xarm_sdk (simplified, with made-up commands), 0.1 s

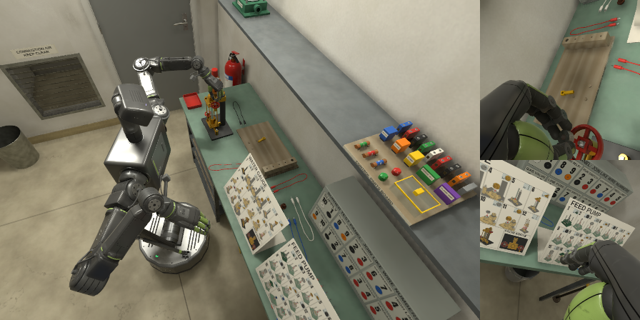R 302 -313 1206, 0 -1 -100, 100 1 0, 96, tips 15 -12 123, 21 106 124, 4 106 125, -13 107 122, -28 104 102. L 291 489 1142, 0 0 -100, -96 29 0, 9, tips 16 -35 124, 23 -60 125, 5 -58 125, -10 -43 56, -22 -42 51. Base. Camera 469 -683 2114, 0 60 -80, 100 6 4
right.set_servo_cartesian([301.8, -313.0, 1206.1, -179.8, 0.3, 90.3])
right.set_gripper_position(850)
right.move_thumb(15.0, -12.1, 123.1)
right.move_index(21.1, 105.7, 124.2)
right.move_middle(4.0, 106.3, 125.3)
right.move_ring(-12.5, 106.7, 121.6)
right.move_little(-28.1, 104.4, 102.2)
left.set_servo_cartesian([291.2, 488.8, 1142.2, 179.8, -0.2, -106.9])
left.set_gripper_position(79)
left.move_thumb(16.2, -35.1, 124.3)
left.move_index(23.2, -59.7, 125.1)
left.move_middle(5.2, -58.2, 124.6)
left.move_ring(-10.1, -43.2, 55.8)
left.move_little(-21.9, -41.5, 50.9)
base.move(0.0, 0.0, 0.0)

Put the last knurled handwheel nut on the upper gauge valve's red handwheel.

right.set_servo_cartesian([303.2, -314.2, 1205.4, -179.7, 0.2, 90.3])
right.move_thumb(14.9, -12.0, 123.1)
left.set_servo_cartesian([292.5, 487.7, 1142.4, 179.8, -0.2, -106.9])
left.set_gripper_position(0)
left.move_thumb(16.2, -52.1, 118.3)
left.move_index(21.8, -52.4, 122.8)
left.move_middle(5.2, -47.7, 119.0)
left.move_ring(-10.6, -42.8, 55.3)
left.move_little(-21.5, -41.5, 50.8)
base.move(0.2, -0.2, 0.0)
